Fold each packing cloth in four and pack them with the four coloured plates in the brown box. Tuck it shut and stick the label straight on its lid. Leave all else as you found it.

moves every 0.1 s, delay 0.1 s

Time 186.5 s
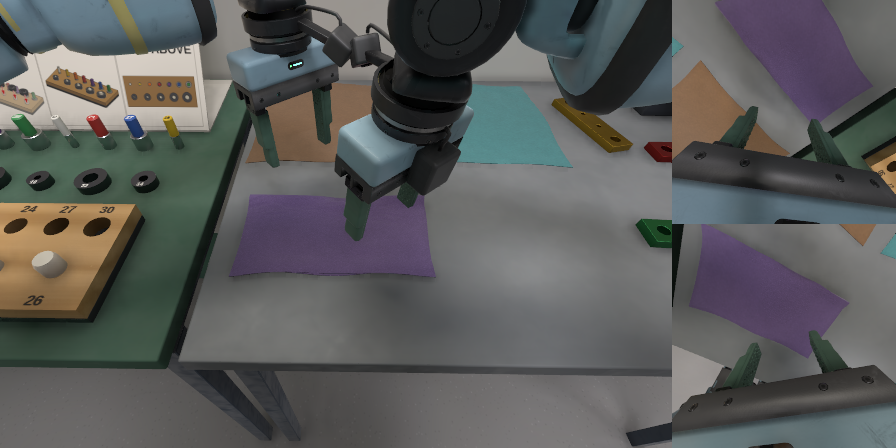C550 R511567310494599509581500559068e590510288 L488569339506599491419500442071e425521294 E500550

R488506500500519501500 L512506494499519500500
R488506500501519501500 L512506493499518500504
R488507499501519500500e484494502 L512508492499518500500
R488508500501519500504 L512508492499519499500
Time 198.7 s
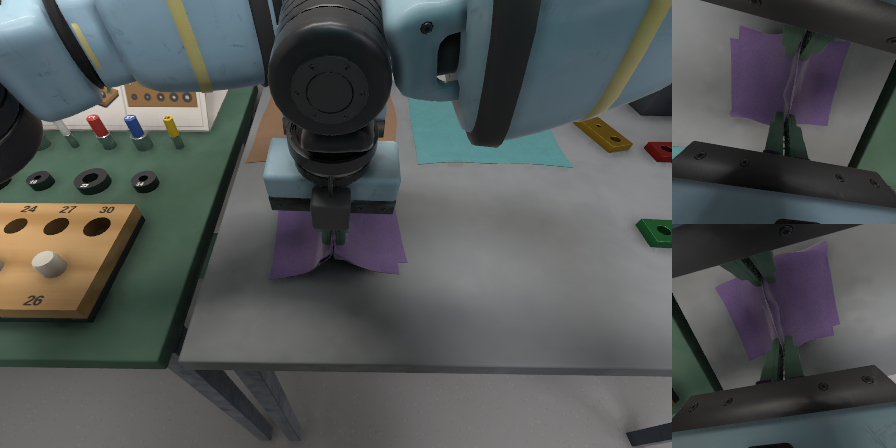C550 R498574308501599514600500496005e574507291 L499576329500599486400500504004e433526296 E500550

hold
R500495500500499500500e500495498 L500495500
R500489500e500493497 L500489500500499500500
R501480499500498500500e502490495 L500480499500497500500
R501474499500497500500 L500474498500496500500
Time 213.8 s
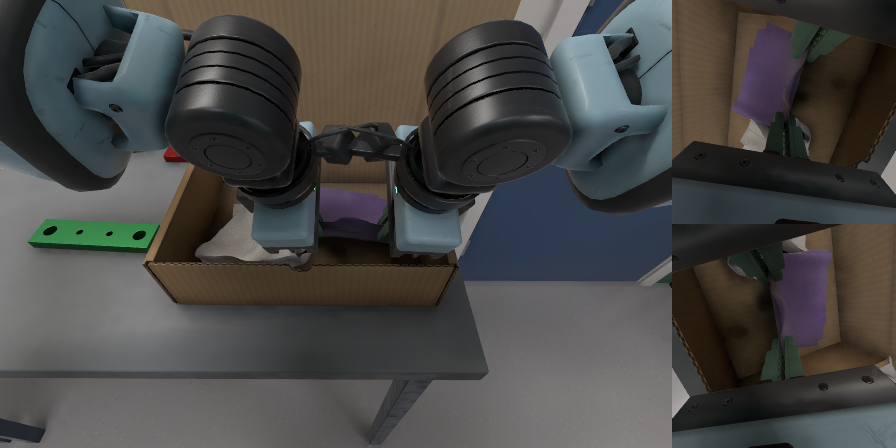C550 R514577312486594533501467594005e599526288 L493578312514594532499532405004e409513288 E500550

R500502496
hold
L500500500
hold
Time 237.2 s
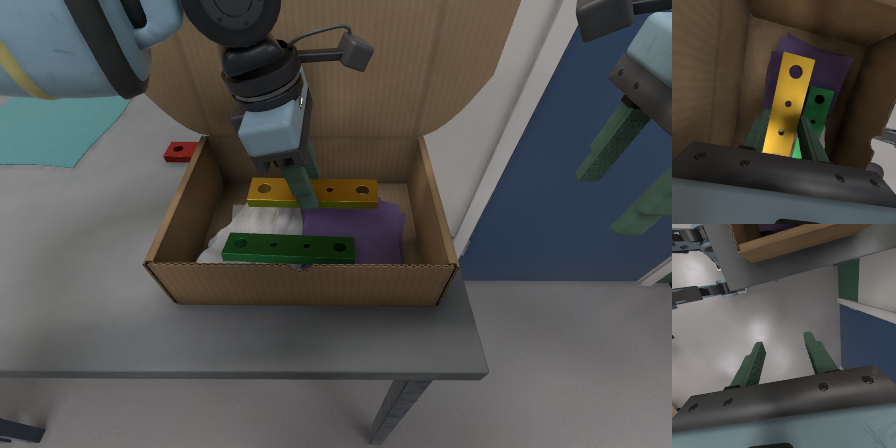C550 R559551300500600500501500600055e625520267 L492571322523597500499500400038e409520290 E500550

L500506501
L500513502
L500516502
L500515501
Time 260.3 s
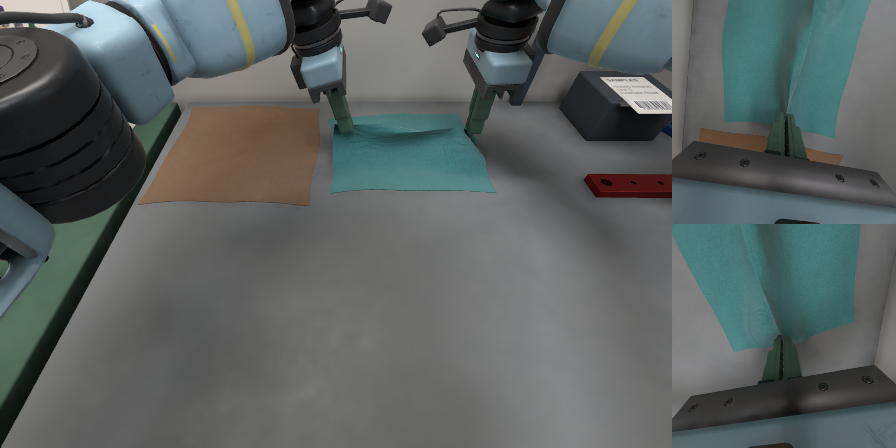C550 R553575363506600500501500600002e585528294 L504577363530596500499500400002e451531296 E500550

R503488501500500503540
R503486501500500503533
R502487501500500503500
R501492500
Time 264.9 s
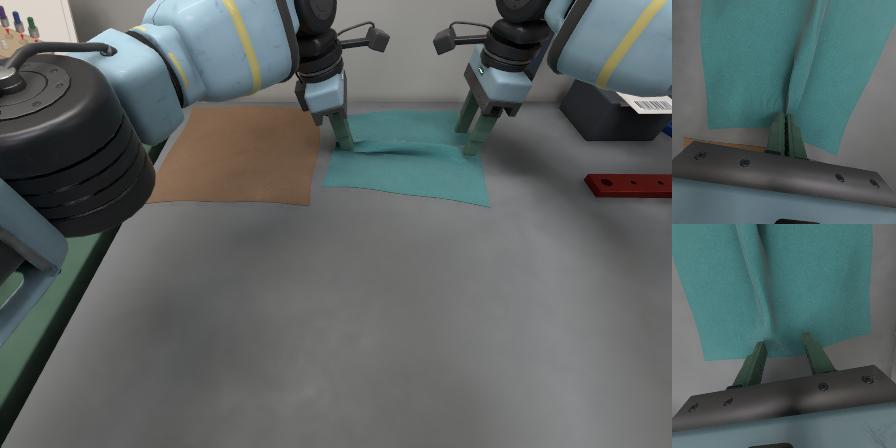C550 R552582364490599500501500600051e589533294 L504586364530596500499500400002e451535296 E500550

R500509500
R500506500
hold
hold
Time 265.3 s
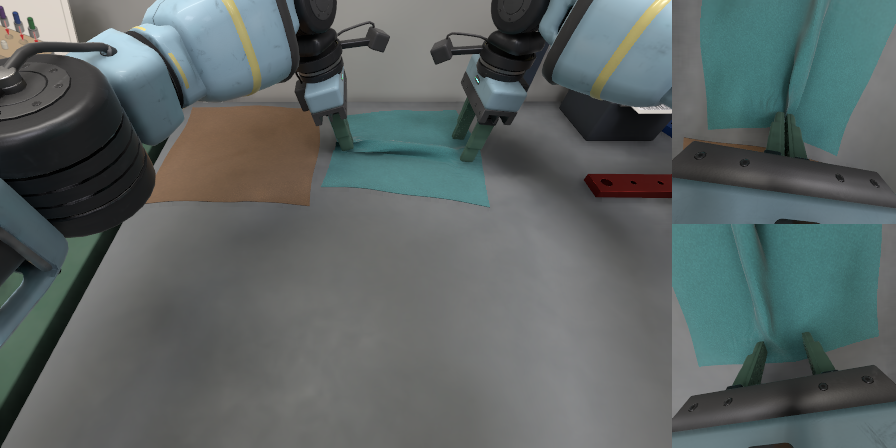C550 R552585364490599500501500600050e589535294 L504586364530596500499500400002e451535296 E500550

hold
R500501500500500500490
R500501500500500500490
R500501500500500500490
hold
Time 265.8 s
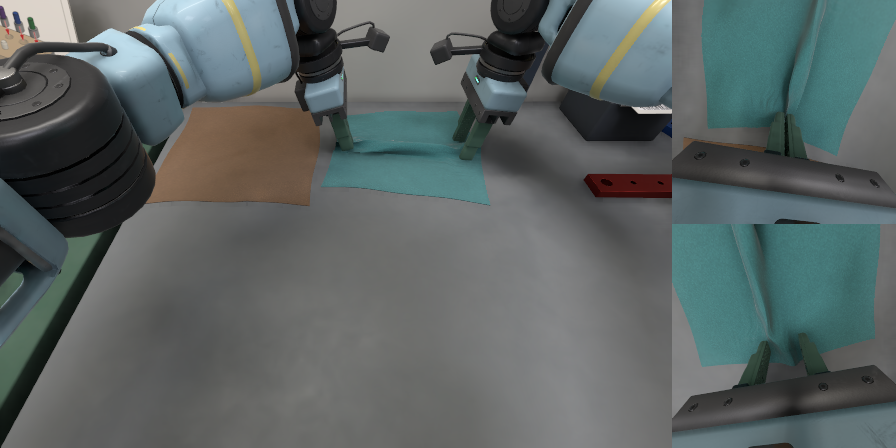C550 R552585364490599500501500600041e589535294 L504586364530596500499500400002e451535296 E500550

R500501500500500500490
hold
R500501501501500500504
hold
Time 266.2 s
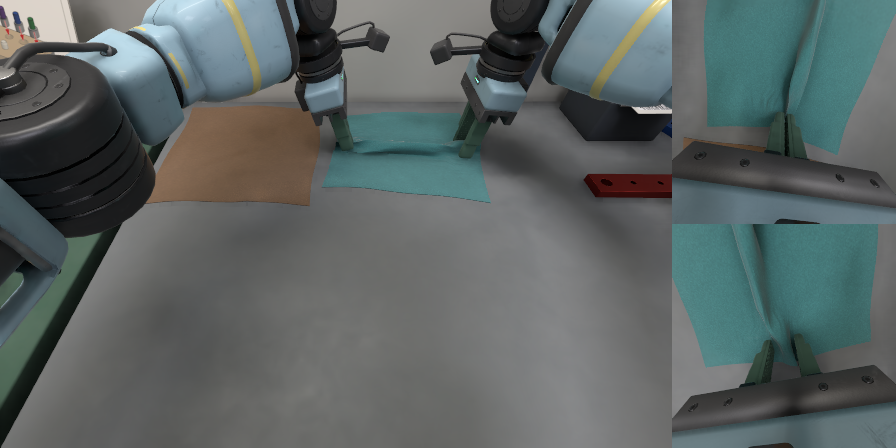C550 R552585364490599500501500600030e589535294 L504586364530596500499500400002e451535296 E500550

hold
R500501500500500500490
R500501500500500500490
R500501500500500500490
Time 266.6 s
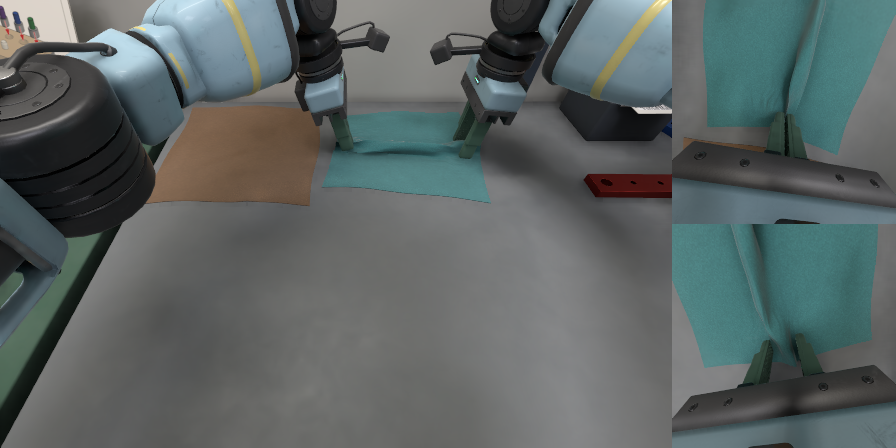C550 R552585364490599500501500600024e589535294 L504586364530596500499500400002e451535296 E500550

hold
R500501500500500501490
hold
R500501500500500500504 L500500500
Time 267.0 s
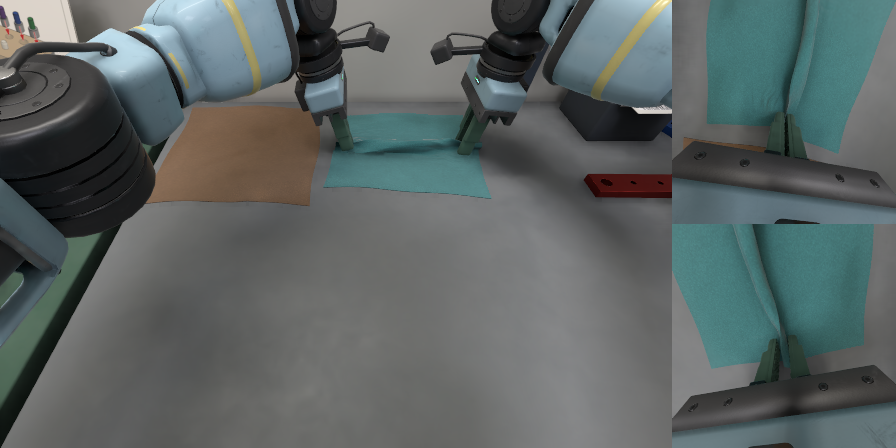C550 R552585364489599500501500600014e590535294 L504586364530595500499500400002e451535296 E500550

hold
hold
R500501500500500500491
R500501500500500500491
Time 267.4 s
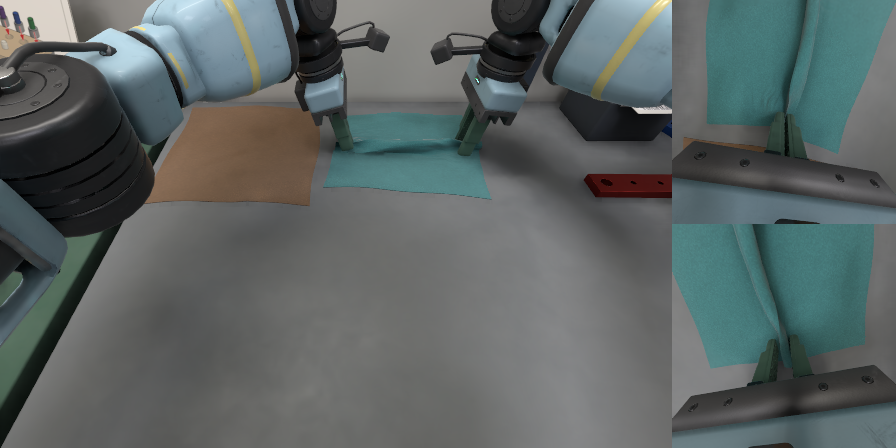C550 R552585364490599500501500600018e590535294 L504586364530596500499500400002e451535296 E500550

R500501500500500500494
hold
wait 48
R501498500 L500496500
R501492500 L500490500
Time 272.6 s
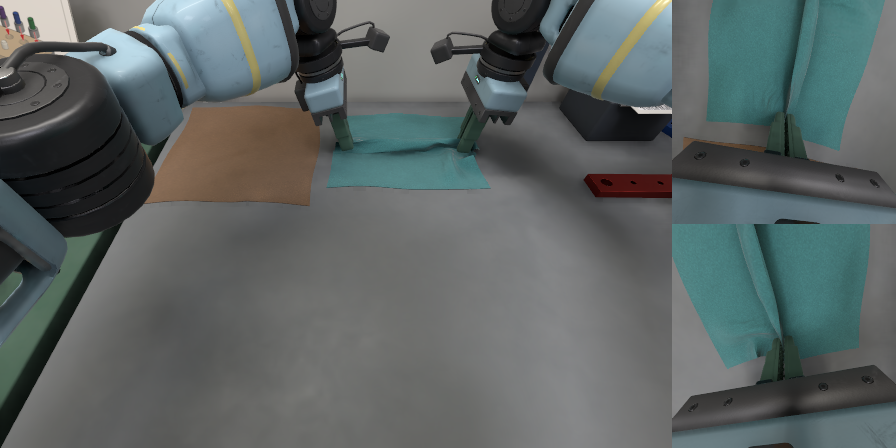C550 R552584364490599500501500600004e590535294 L504585364530595500499500400002e451535296 E500550

R500482499 L500481500
R500474498e499483499 L500475498
R500470497 L500470497
R500467496 L499468497
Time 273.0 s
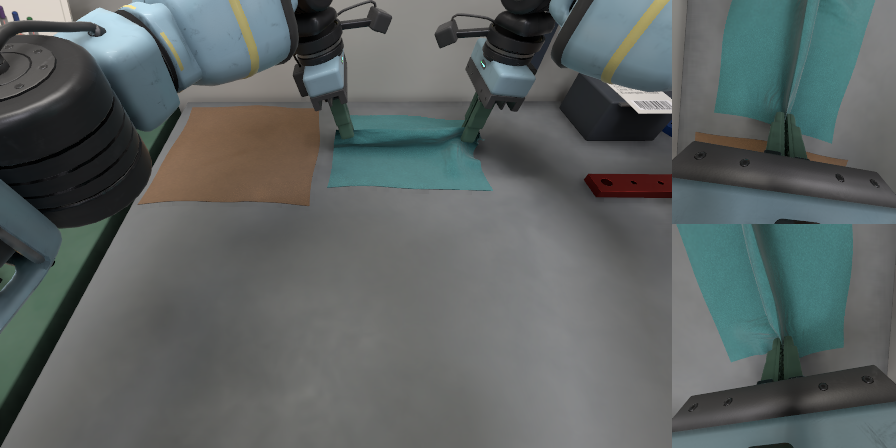C550 R552576363490599500501500600003e589529293 L504576363530596500499500400002e452529295 E500550

R500467494 L499467494
R500466493 L499467492
R499469490 L499471489
R498474488 L498477487
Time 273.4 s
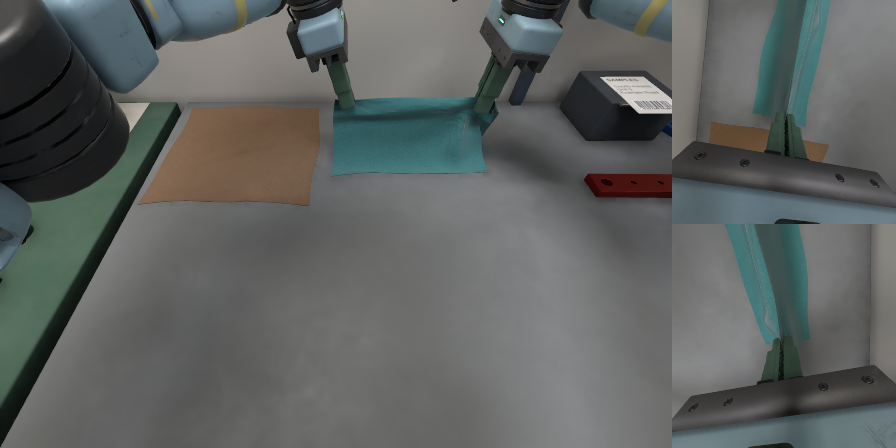C550 R552563361489599500501500600003e590524292 L504564361530596500499500400002e450524295 E500550

R497482485 L497484484e475486500
R496488481 L497489480
R496492475e519493490 L496492474
R495493470 L495493469
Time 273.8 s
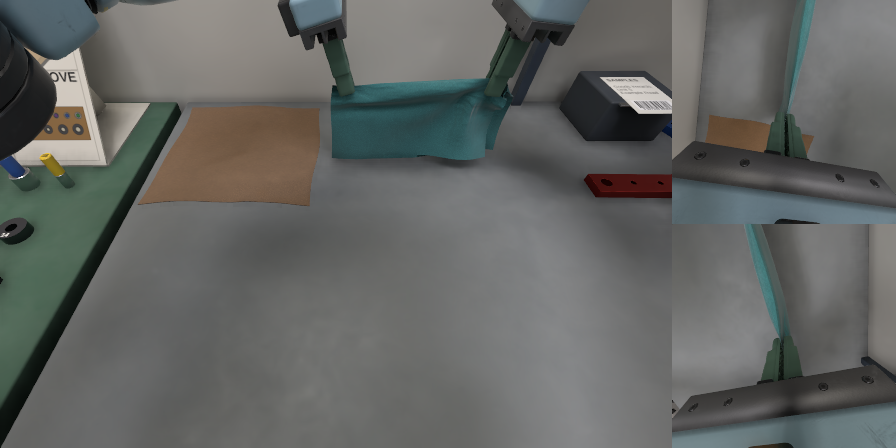C550 R551554353490599501501499600003e596519288 L503556353529596500499500400002e436517294 E500550

R494494466 L494494466
R494495465499500501500 L494496465
R494497465 L495497466e473493494
R495498466 L496498467
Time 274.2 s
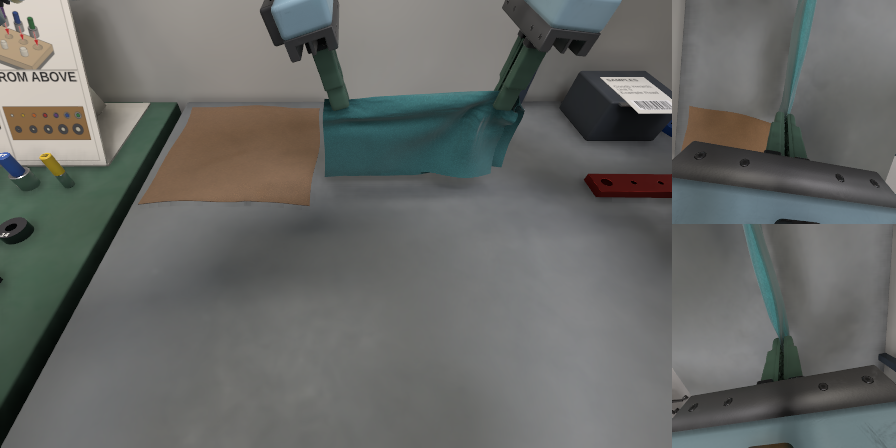C550 R549552340490599501501499600003e604519284 L501553340530595500500500400002e425516293 E500550

R495499467 L496499467
R496500468e514498489 L496500468
R496500469e513497489 L497500469
R497500468e513498489 L497501469
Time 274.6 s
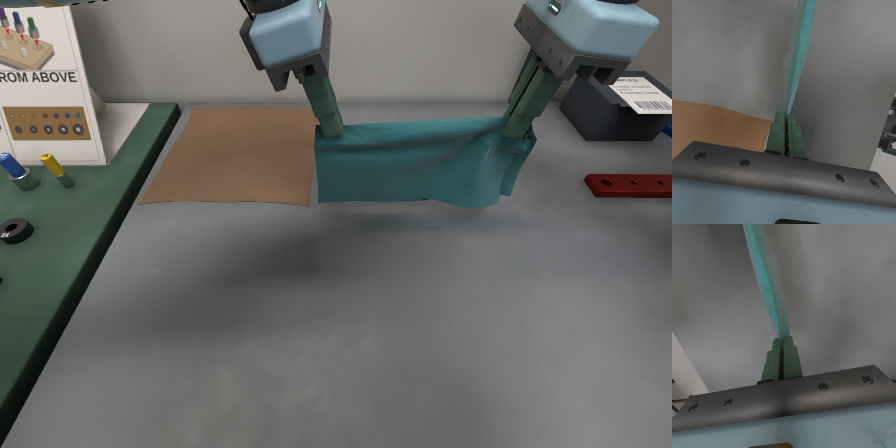C550 R547551326490599501501499600003e611518279 L499553326530595500499500400002e415514290 E500550

R497500468 L497501469
R497500469 L498501469e488495494
R497500469 L498500470e490494494
R498500469 L498500470e491494494
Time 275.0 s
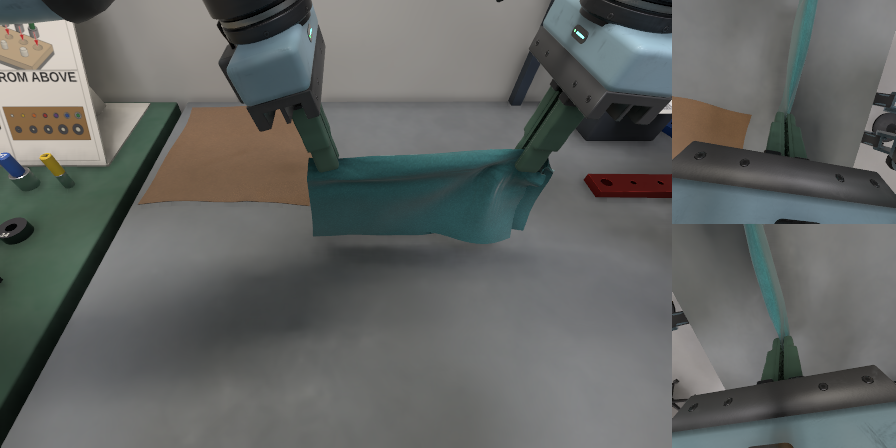C550 R546551312490599501501499600003e616518275 L498553312530595500499500400002e409512287 E500550

R498500469 L498500470e492496495
R498500471 L498500472e493495495
R499500479499500501500 L499500479
R499500487 L500501487
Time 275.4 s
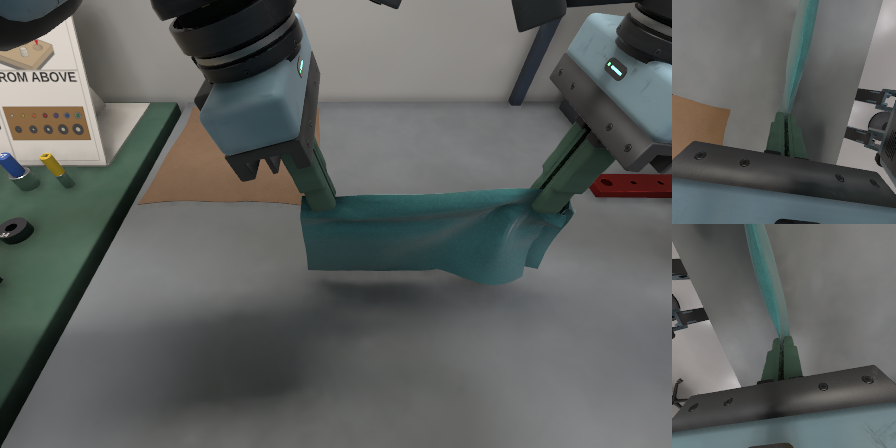C550 R545552298490599501501499600003e621517270 L497553298530596500499500400002e405509285 E500550

R500500494499500500500 L500501494
hold
hold
hold
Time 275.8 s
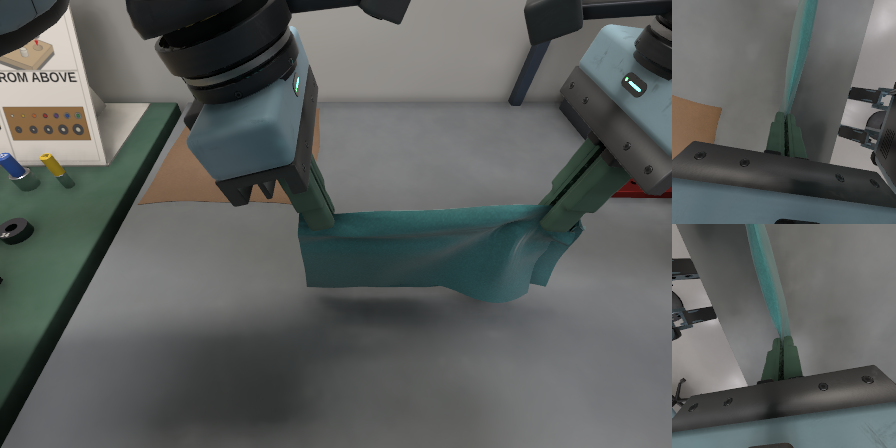C550 R545551295490599500501500600003e621517270 L497553296530595500499500400002e404509284 E500550

hold
hold
hold
hold
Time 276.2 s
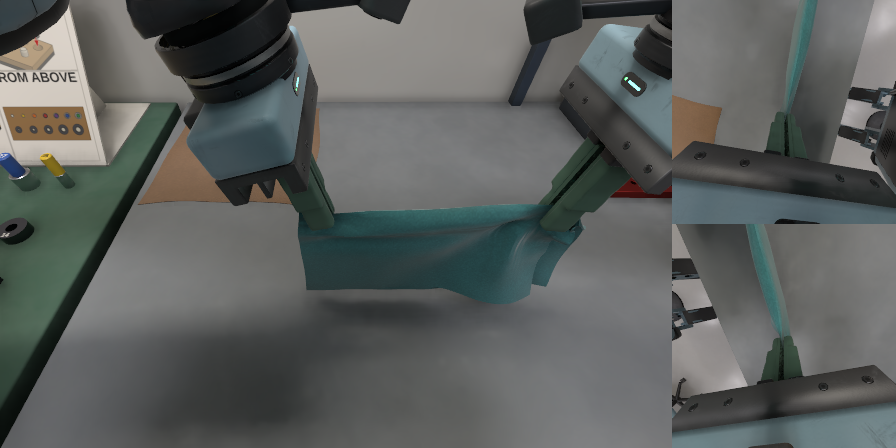C550 R545551295490599500501500600003e621517270 L497553296530595500499500400002e404509284 E500550

hold
hold
hold
hold
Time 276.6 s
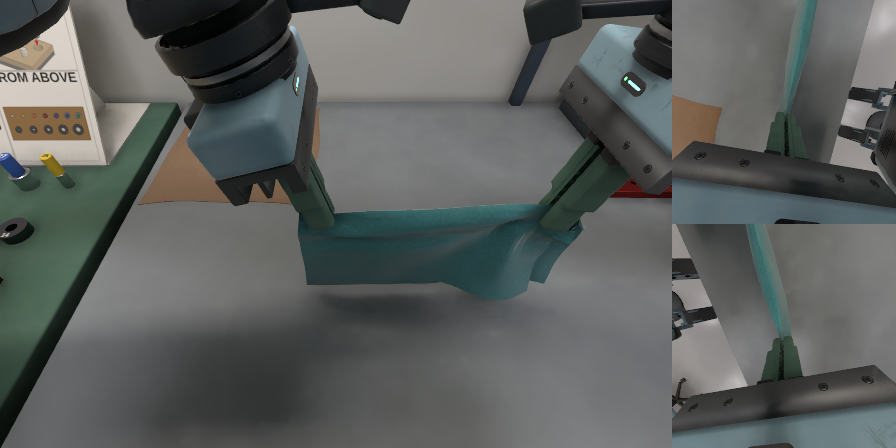C550 R545551295490599500501500600003e621517270 L497553296530595500499500400002e404509284 E500550

hold
hold
hold
hold
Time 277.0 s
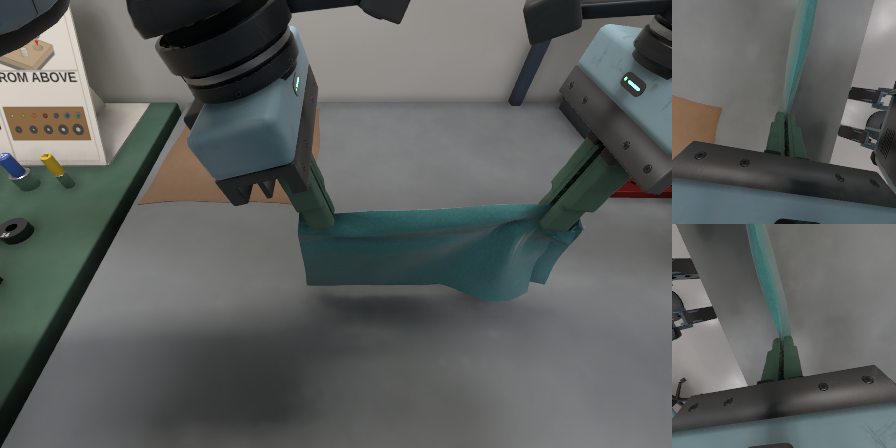C550 R545551295490599500501500600003e621517270 L497553296530595500499500400002e404509284 E500550

hold
hold
hold
hold
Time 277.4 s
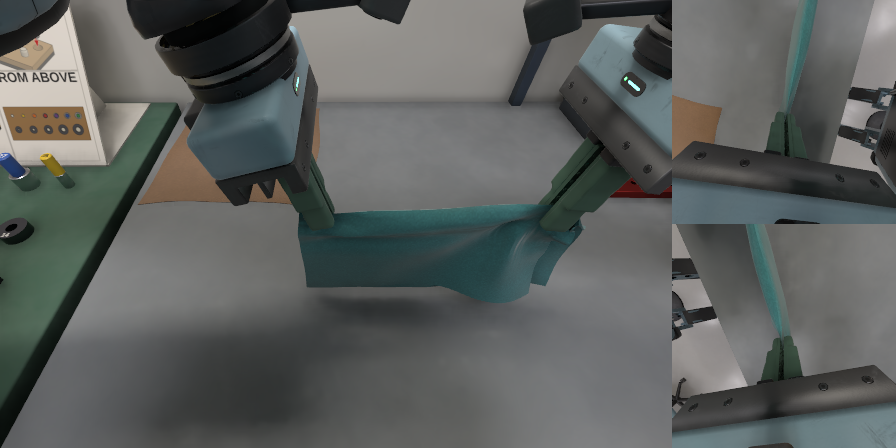C550 R545551295490599500501500600003e621517270 L497553296530595500499500400002e404509284 E500550

R500503499500500498500 L500503499
R500506498500500495500 L500507498
R500511498500500490500 L499512498
R500514499499500487500 L499515500499500500500
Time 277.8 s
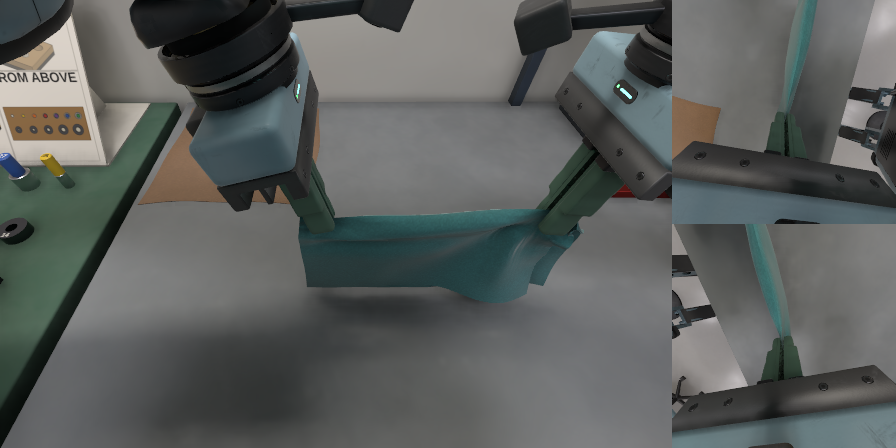C550 R545553295493600500501500600003e620517271 L497555295530595500499500400002e404510285 E500550

R500516502496500490500 L500516503496500500500
R500517506493500496500 L500516507493500500500
R501516510492499498500 L501515511491500500500
R501515513491499498500 L501515513491500500500e505512506
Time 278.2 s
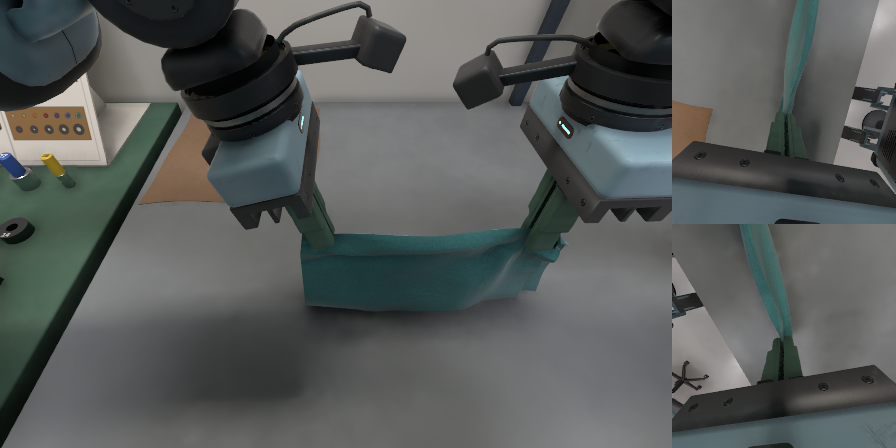C550 R545560296507600495501505600003e614517276 L497561296530595494499494400002e404515287 E500550

R500514514492500499500 L500514514492500500500
R500513514492500500500e491505508 L500513513493500500500
R500513513492500500500 L500513513493500501500
R501513513493500500500 L500512514493500500500
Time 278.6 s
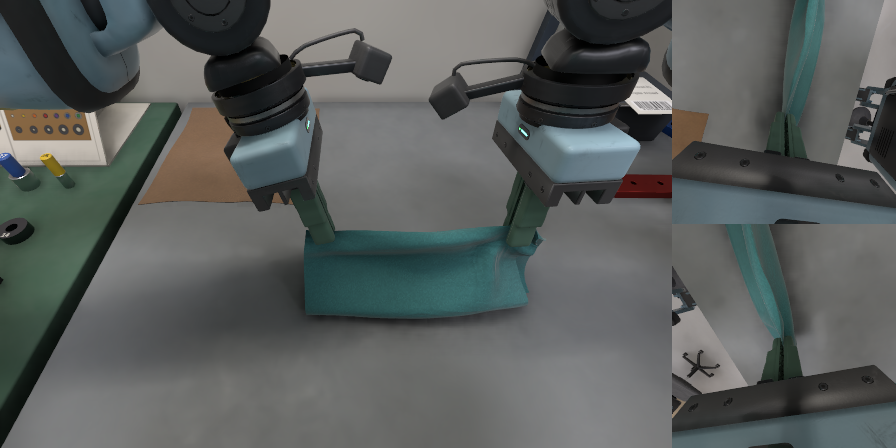C550 R545566302508598482500518598003e610521280 L497568302530594482499481402002e407520289 E500550

R501513514493500500500 L500511514492500500500
R500512515493500500500 L500511514492500500500
R500511515493500500500 L500511514493500500500
R501511514493500500500e488503508 L500511514493500500500
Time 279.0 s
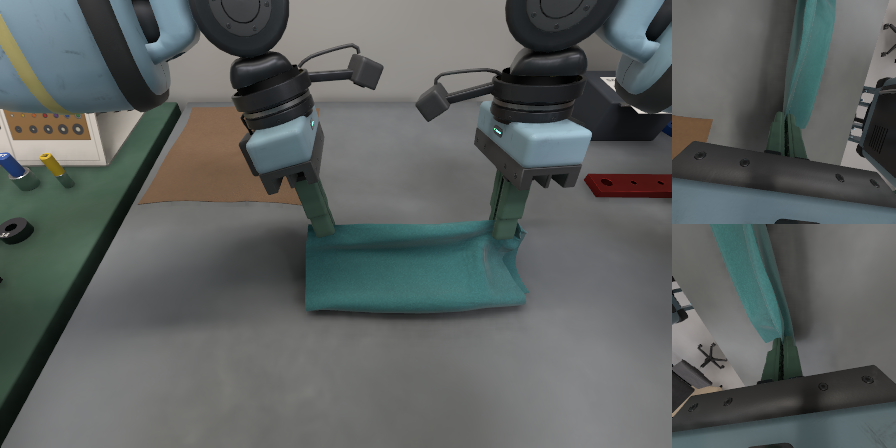C550 R545571308508595470500530596003e606525284 L497573308529591471499470405002e410526292 E500550

R501511514494500500500e487496507 L500510515493500500500
R500510515494500500500e487499507 L501510515494500500500
R500509516494500500500e485505509 L501510516494500500500
R501510516494500500500e485504508 L500510516494500501500
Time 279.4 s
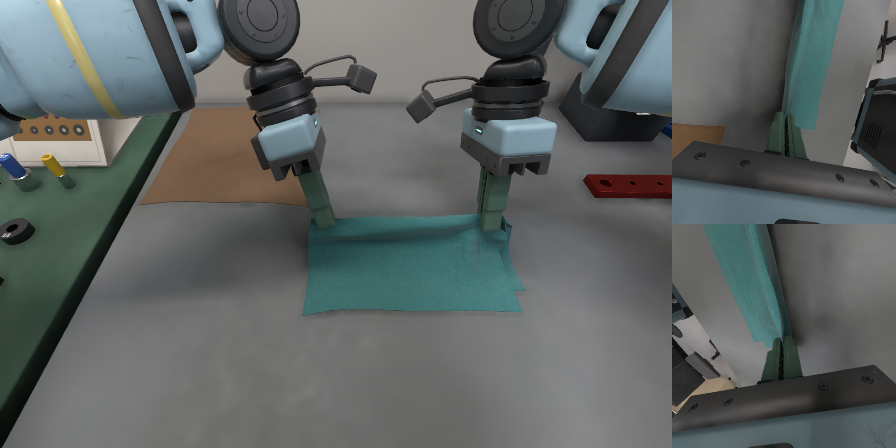C550 R545576314508592461500539592003e601526288 L497578315530588462499460408002e415531294 E500550

R501509516494500499500e482499508 L500509516494500501500
R500507515495500499500e482501508 L500507514495500500500
R500506511496500500500e488505506 L500506511496500500500
R500505507e493504503 L500504507497499500500
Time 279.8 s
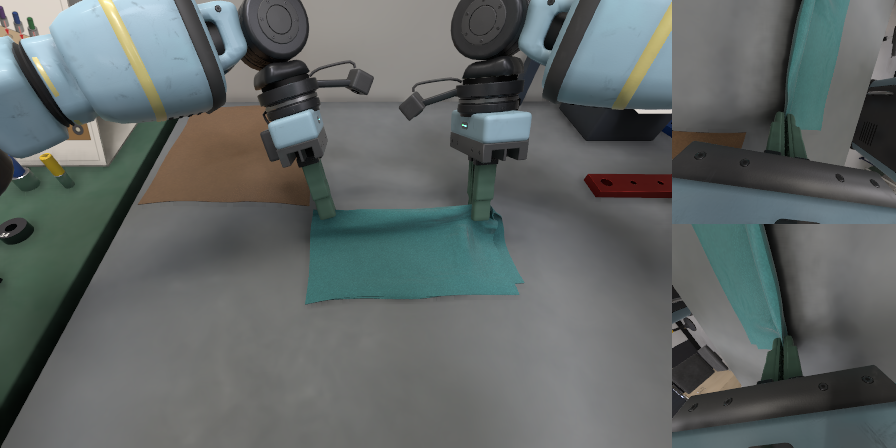C550 R545580322509587452501549587003e592527292 L497581322529584453499452413002e424535296 E500550

hold
L500501500500500500500
hold
hold
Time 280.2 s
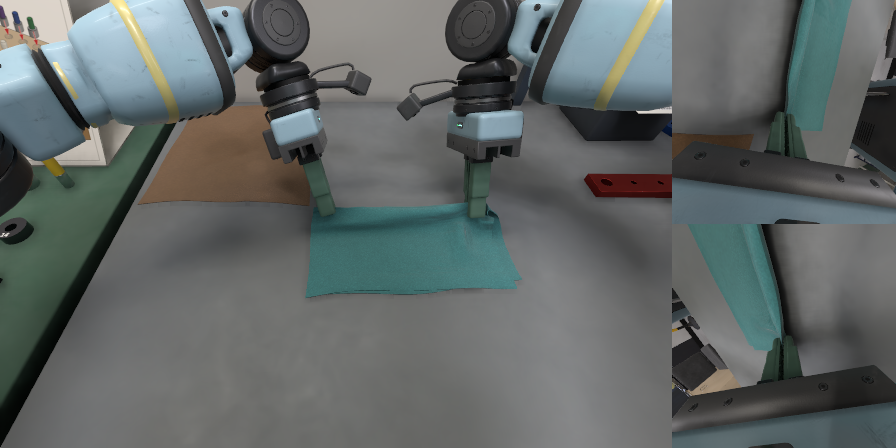C550 R545580323508587451500549587003e591527292 L497582323529583452499450413002e424536296 E500550

R500500500499500500521 L500500500500500500522
hold
R500500500500500500500
hold
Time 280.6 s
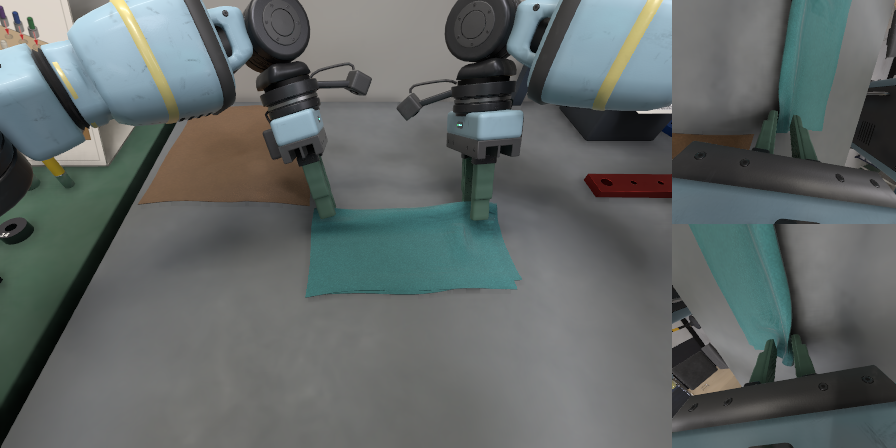C550 R545580323508586450500550587024e591527292 L497582323529583452499450413024e424536296 E500550

hold
hold
R500499507501500500500 L500498508501500500500
R500496514504500500505 L500496514503500500505
R500491515508501501500 L501491514508501501500
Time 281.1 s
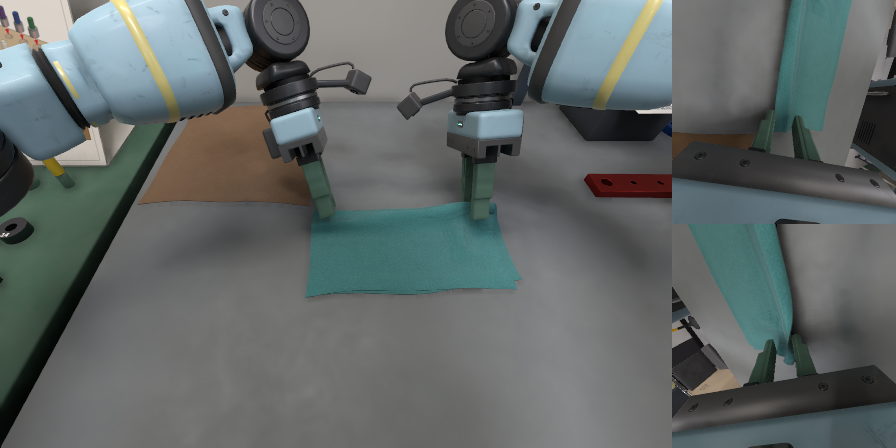C550 R545580325508587451501549587024e590527293 L497581325529583453499451413024e426536297 E500550

R501484512512501503514 L500485511512501503509
R501479507514501504500 L500478506515501505500e496474497
R500478502515503505505 L500477502515503505505e495471495
R499483497513507504500 L501483501513507503500
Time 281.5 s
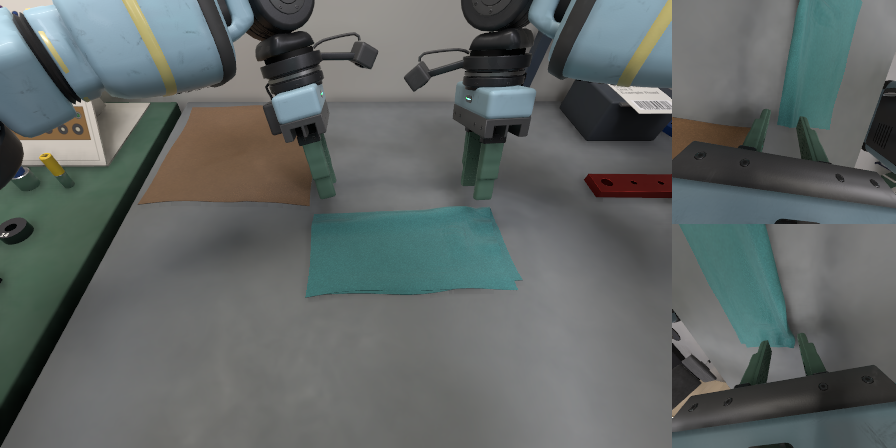C550 R545574329504594465500535594038e594523290 L497576329525591466500465406038e426529296 E500550

R499491493510511502504e520489487 L502491501510511502504
R497496488507515501500e519492487 L503496501508515501500
R495497482506516501504e518493487 L505497500506516500504
R494497477505517501500 L506498500505517500500
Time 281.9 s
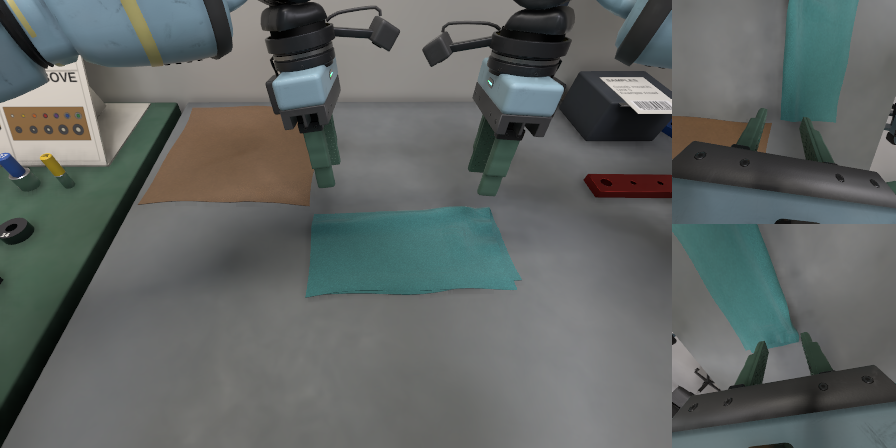C550 R545569326497598481514519597047e603518284 L498571330518596478486481403047e426523295 E500550

R494497474505517500504 L507497501506517500504
R493498472505517500500 L508498502506517500500
R492498472505517500504 L509498502506517500504
R491498474505517501500e510490488 L510499502506516500500
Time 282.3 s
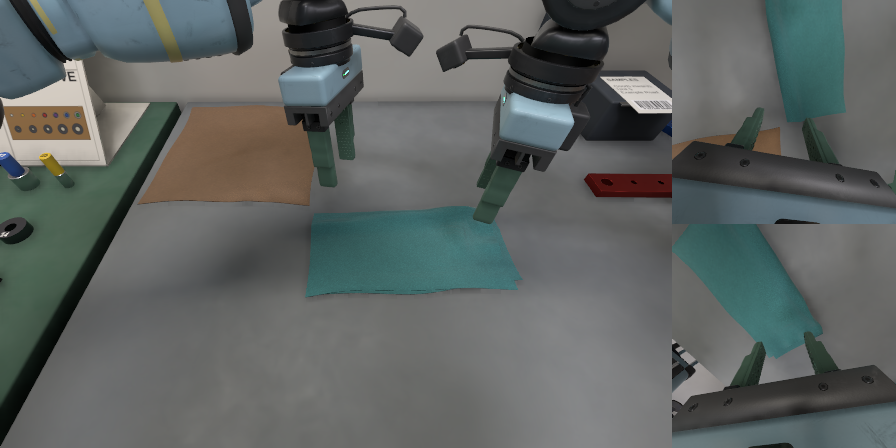C550 R542568315493599491539511592055e611516278 L501569330513598483461489408055e430522295 E500550

R490499476505517501505 L510499502506516501504
R490499480505517500500 L509499501506517501500
R490499485505517500500 L510500501506517500503
R490500491504517500500 L510500501504517499500e509496499
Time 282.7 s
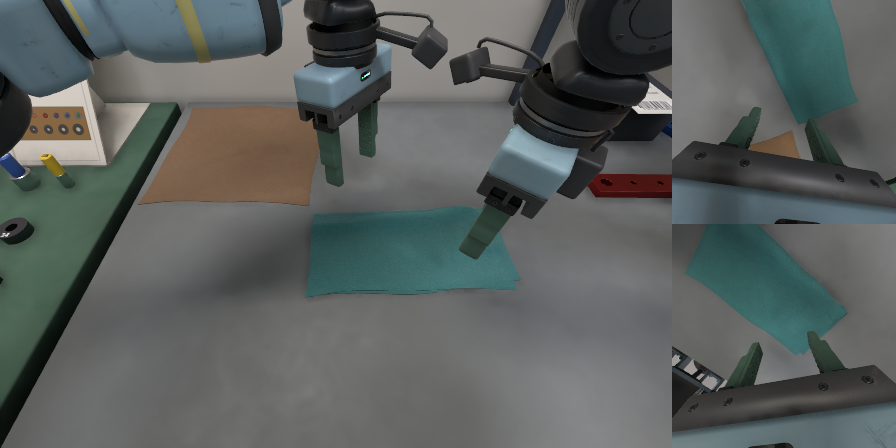C550 R538568305492600502561504579064e614512274 L505569331508599489439496421063e435522295 E500550

R490500495503517500505 L510500500502517500503e512497499
R490501498502517500500e491498506 L509501498501517500500
R489503499501517500500e492504509 L510503496500517500500
R489504499500518501500 L510504496500517500500
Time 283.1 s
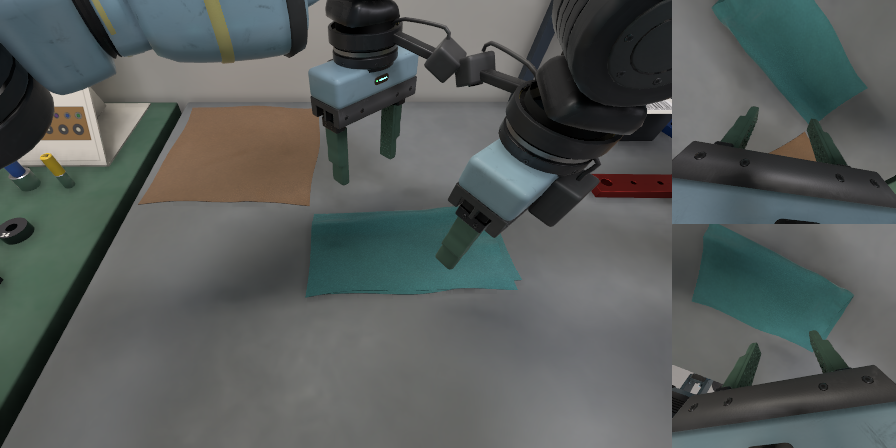C550 R534568302494599509579499561069e611509275 L509569330507599491421500439069e440521295 E500550

R490504499500518501504 L512505495499518499504
R490505499501518500500 L512506493499518499500
R490507499501518500500 L512506492499518500500
R489507498501517500500 L512507492499517500500
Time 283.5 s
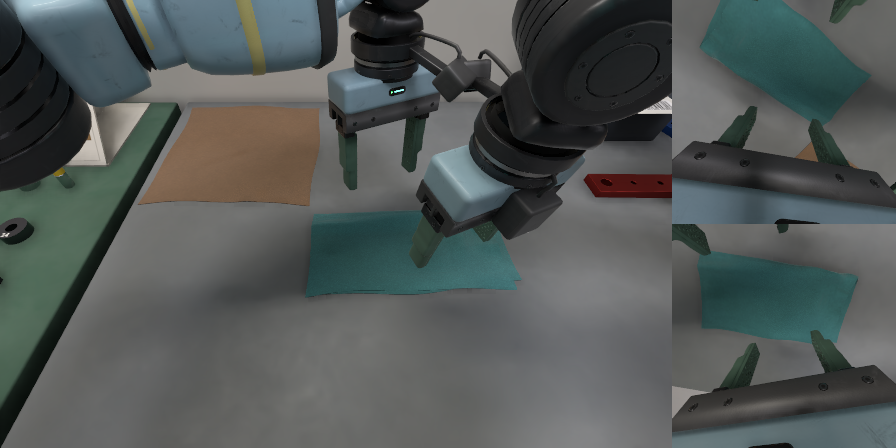C550 R529570302496599512593499538073e607509279 L514571328505599488407500462073e445523295 E500550

R490508499500517500504 L512508492500517500504
R490508499500517501500 L512508492500517500500
R490508499501516501500e487495505 L512508492499516500500e512502498
R493506499501512500500 L509506494499512500500
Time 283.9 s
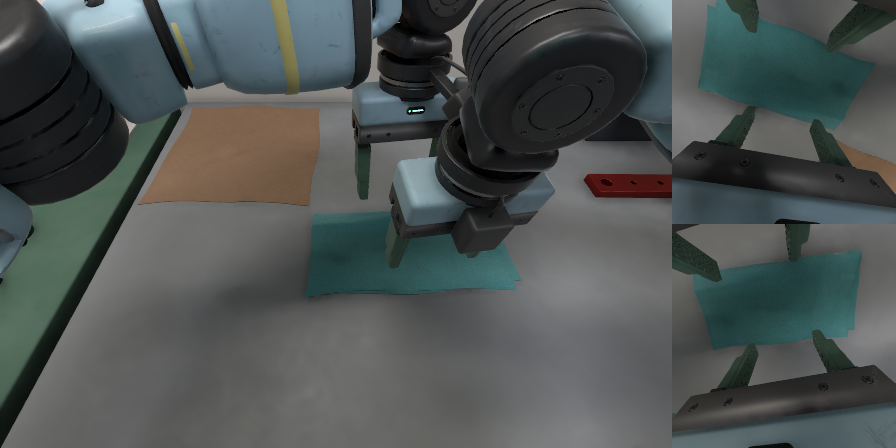C550 R524573301499599513599500512077e601508282 L520575325501599487401500488077e451526295 E500550

R495504499500507500500 L505504495500507500500
R498502500500503500500 L502502498500503499500
hold
L500500500500500500500
